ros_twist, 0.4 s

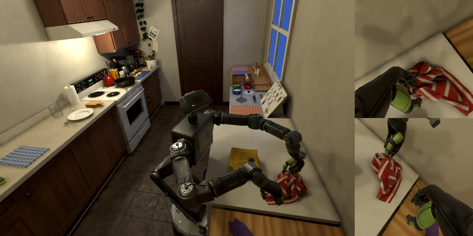R 540 -195 953, -1 1 -100, 90 44 -1, 33, tips 15 23 124, 21 71 125, 4 71 125, -12 71 121, -28 74 109. L 597 45 940, -37 -21 -90, -78 -45 43, 36, tips 15 -21 124, 21 -72 125, 4 -72 125, -13 -73 122, -28 -75 109. Base. Camera 565 -905 1795, -52 70 -49, 84 54 -11

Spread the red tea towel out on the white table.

right_twist: {linear: {x: 0.000, y: 0.000, z: 0.000}, angular: {x: 0.00, y: 0.00, z: 0.00}}
right_gripper: {position: 0.033}
right_thumb: {thumb_x: 0.000, thumb_y: 0.000, thumb_z: 0.000}
right_index: {index_x: 0.000, index_y: 0.000, index_z: 0.000}
right_middle: {middle_x: 0.000, middle_y: 0.000, middle_z: 0.000}
right_ring: {ring_x: 0.000, ring_y: 0.000, ring_z: 0.000}
right_little: {little_x: 0.000, little_y: 0.000, little_z: 0.000}
left_twist: {linear: {x: -0.005, y: -0.002, z: -0.030}, angular: {x: 0.00, y: 0.00, z: 0.00}}
left_gripper: {position: 0.036}
left_thumb: {thumb_x: 0.000, thumb_y: 0.000, thumb_z: 0.000}
left_index: {index_x: 0.000, index_y: 0.000, index_z: 0.000}
left_middle: {middle_x: 0.000, middle_y: 0.000, middle_z: 0.000}
left_ring: {ring_x: 0.000, ring_y: 0.000, ring_z: 0.000}
left_little: {little_x: 0.000, little_y: 0.000, little_z: 0.000}
cmd_vel: {linear: {x: 0.000, y: 0.000}, angular: {z: 0.000}}
